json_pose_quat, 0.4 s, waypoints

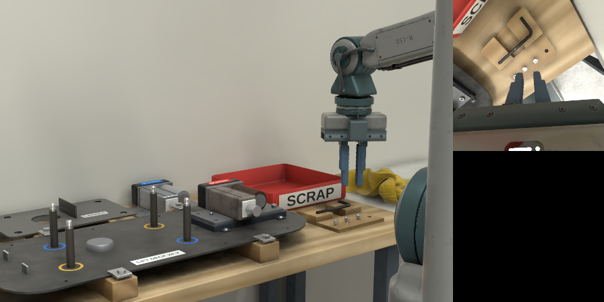R 541 -245 887, 0 0 -100, -46 -89 0, 16. Camera -496 608 1192, 85 -49 -19, -49 -87 0
{"arm": {"position": [0.541, -0.245, 0.887], "rotation": [0.001, -0.971, 0.238, 0.002], "gripper": 0.016}}

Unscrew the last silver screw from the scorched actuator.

{"arm": {"position": [0.552, -0.169, 0.900], "rotation": [0.001, -0.764, 0.645, 0.001]}}
